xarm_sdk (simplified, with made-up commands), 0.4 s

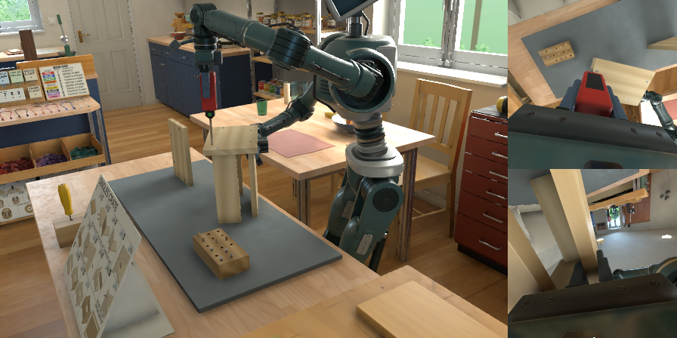R 377 32 192, 0 100 -3, -100 0 1, 17. L 489 212 457, 5 -3 -100, 0 -100 3, 42. Base. Camera 315 1537 737, 4 -93 -37, -100 -2 -5
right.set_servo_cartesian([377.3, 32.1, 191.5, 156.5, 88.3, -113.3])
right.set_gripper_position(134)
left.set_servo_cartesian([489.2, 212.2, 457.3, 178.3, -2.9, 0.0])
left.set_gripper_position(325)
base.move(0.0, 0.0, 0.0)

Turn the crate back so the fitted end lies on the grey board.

right.set_servo_cartesian([379.2, 27.5, 222.7, 267.3, 86.3, -2.3])
right.set_gripper_position(1)
left.set_servo_cartesian([503.1, 267.4, 461.2, 182.4, -7.8, -2.6])
left.set_gripper_position(247)
